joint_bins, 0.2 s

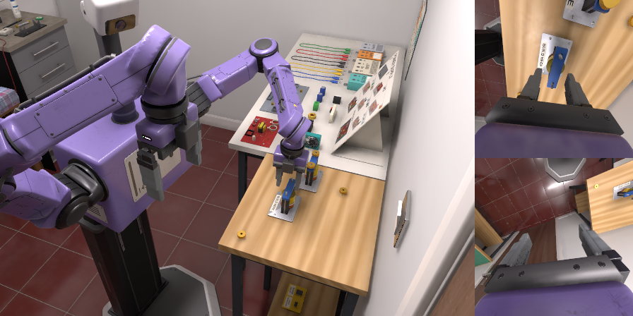R joints 162 36 61 85 27 -151 109, 377 -193 491, 0 0 -100, 0 100 0, 94. L joints 132 67 48 127 -51 -95 4, 405 263 114, 0 0 -100, 98 22 0, 47. Torso joints 741. Base. Camera 729 -564 941, -40 66 -64, 85 52 0

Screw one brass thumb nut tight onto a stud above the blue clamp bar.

128 128 128 128 128 128 128 255 137 110 126 136 135 140 186 127 128 128 128 128
